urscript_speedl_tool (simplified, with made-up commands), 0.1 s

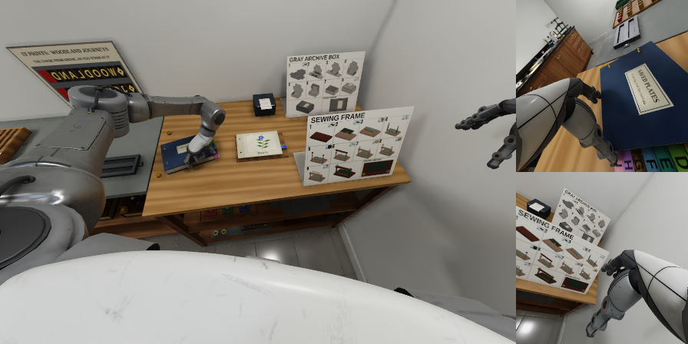R 528 312 283, 0 100 0, 16 0 99, 104, tips 9 -10 133, 25 112 135, 7 113 135, -11 113 131. L -265 647 490, 1 100 0, 77 -1 64, 104, tips 9 11 133, 26 -115 134, 7 -113 136, -11 -44 71. Base. Head 9 57. Camera 1565, 0 84 54, 100 0 0

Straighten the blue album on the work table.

right: speedl(in_tool([0.000, 0.000, 0.000, 0.00, 0.00, 0.00]), a=5)
right: rq_move(0)
right: set_thumb([0.000, 0.000, 0.000])
right: set_index([0.000, 0.000, 0.000])
right: set_middle([0.000, 0.000, 0.000])
right: set_ring([0.000, 0.000, 0.000])
left: speedl(in_tool([0.024, -0.056, -0.001, 0.03, -0.01, 0.35]), a=5)
left: rq_move(25)
left: set_thumb([0.000, 0.000, 0.000])
left: set_index([0.005, 0.014, 0.001])
left: set_middle([0.000, 0.000, 0.000])
left: set_ring([0.000, 0.000, 0.000])
set_base([0.000, 0.000, 0.00])
set_head([0.00, 0.00])
